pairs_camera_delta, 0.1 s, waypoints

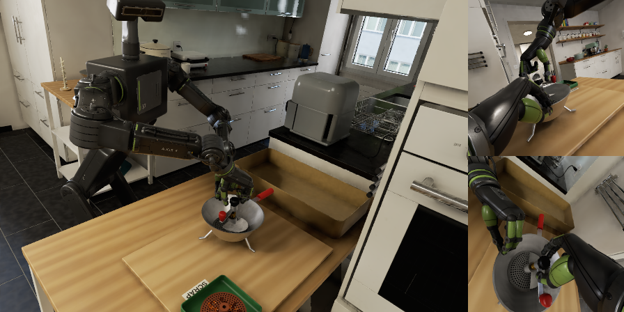R 0 136 958, -12 88 45, 86 -13 49, 38, tips 15 20 125, 24 73 125, 6 73 125, -10 40 66, -22 39 59. L -52 136 1052, -25 92 -31, -48 16 86, 0, tips 15 -41 124, 23 -55 125, 8 -52 125, -10 -43 56, -22 -42 50. Base. Camera 1527, 10 -89 -45

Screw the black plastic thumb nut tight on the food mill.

R: position x=+2 y=-1 z=-3 rotation rx=+4.9 ry=-38.8 rz=-19.9 grip=-1 thumb thumb_x=+0 thumb_y=-1 thumb_z=-1 index index_x=+0 index_y=+0 index_z=+0 middle middle_x=+0 middle_y=+1 middle_z=+0 ring ring_x=+0 ring_y=+0 ring_z=-1 little little_x=+0 little_y=+0 little_z=+0 | L: position x=+0 y=+0 z=+0 rotation rx=+0.1 ry=+0.0 rz=+0.0 grip=+1 thumb thumb_x=+2 thumb_y=-18 thumb_z=-7 index index_x=-1 index_y=+7 index_z=-4 middle middle_x=-4 middle_y=+15 middle_z=-9 ring ring_x=+1 ring_y=+1 ring_z=+1 little little_x=+1 little_y=+0 little_z=+0 | base forward=+0 left=+0 turn_left=+0.0
